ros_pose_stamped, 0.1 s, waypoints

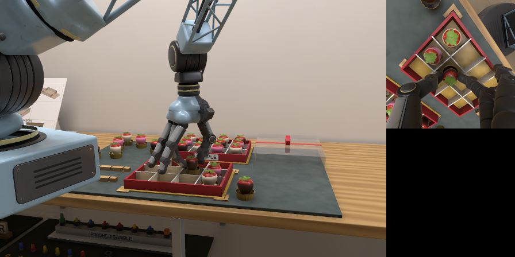R 543 -58 77, 1 -1 -100, -90 44 -2, 31, tips 0 -29 176, 30 103 173, 0 26 178, -30 106 171. Camera -206 -567 353, 81 54 -21, 55 -83 -2
pose: {position: {x: 0.5434, y: -0.0582, z: 0.0766}, orientation: {x: -0.530, y: 0.848, z: -0.008, w: 0.002}}
gripper: {position: 0.0314}
thumb: {thumb_x: 0.0000, thumb_y: -0.0290, thumb_z: 0.1761}
index: {index_x: 0.0303, index_y: 0.1029, index_z: 0.1725}
middle: {middle_x: 0.0000, middle_y: 0.0257, middle_z: 0.1780}
ring: {ring_x: -0.0303, ring_y: 0.1063, ring_z: 0.1713}

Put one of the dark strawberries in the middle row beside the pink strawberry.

pose: {position: {x: 0.5443, y: -0.0592, z: 0.0626}, orientation: {x: -0.531, y: 0.848, z: -0.005, w: 0.002}}
gripper: {position: 0.0164}
thumb: {thumb_x: 0.0000, thumb_y: -0.0247, thumb_z: 0.1752}
index: {index_x: 0.0303, index_y: 0.1025, index_z: 0.1727}
middle: {middle_x: 0.0000, middle_y: 0.0189, middle_z: 0.1763}
ring: {ring_x: -0.0303, ring_y: 0.1121, ring_z: 0.1668}
